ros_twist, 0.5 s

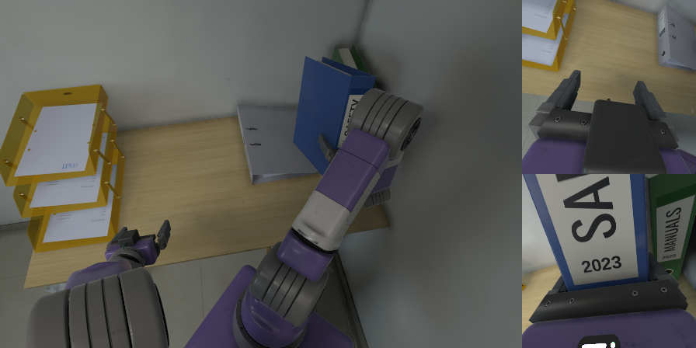R 145 -647 255, 75 -63 -19, -66 -73 -19, 82. L 394 -102 268, 52 -56 -64, -71 -70 4, 94. Camera 10 -58 952, 30 -43 -85, -82 -58 0

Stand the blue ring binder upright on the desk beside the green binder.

right_twist: {linear: {x: -0.030, y: -0.069, z: -0.046}, angular: {x: -0.46, y: 0.03, z: -0.24}}
right_gripper: {position: 0.072}
left_twist: {linear: {x: 0.000, y: 0.000, z: 0.000}, angular: {x: 0.00, y: 0.00, z: 0.00}}
left_gripper: {position: 0.094}
